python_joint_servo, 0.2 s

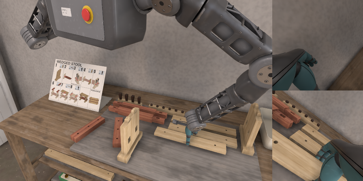R joints 35 57 -112 95 -38 -36 117, 285 -281 48, 0 -1 -100, 96 29 -1, 53, tips 15 9 125, 24 77 126, 6 77 126, -11 43 55. L joints -23 45 20 140 39 -80 23, 393 353 433, 0 0 -100, -100 0 0, 96, tips 15 12 123, 21 -106 124, 4 -106 125, -13 -107 122. Torso joints 624. Base. Camera -436 -517 721, 68 55 -49, 63 -78 0
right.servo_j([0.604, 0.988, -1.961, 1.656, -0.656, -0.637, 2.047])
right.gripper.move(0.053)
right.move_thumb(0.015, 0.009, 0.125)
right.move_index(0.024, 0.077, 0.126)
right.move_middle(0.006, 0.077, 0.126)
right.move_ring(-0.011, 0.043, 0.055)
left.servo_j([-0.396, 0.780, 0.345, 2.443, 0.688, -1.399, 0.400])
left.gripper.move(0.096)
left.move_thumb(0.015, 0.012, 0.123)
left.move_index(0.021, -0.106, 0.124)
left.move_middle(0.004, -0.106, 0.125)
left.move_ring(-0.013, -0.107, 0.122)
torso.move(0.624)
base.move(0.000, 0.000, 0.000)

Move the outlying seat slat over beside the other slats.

right.servo_j([0.587, 0.969, -1.951, 1.624, -0.668, -0.636, 2.066])
right.gripper.move(0.038)
right.move_thumb(0.016, 0.030, 0.122)
right.move_index(0.023, 0.067, 0.124)
right.move_middle(0.006, 0.067, 0.123)
left.servo_j([-0.396, 0.780, 0.343, 2.443, 0.687, -1.399, 0.401])
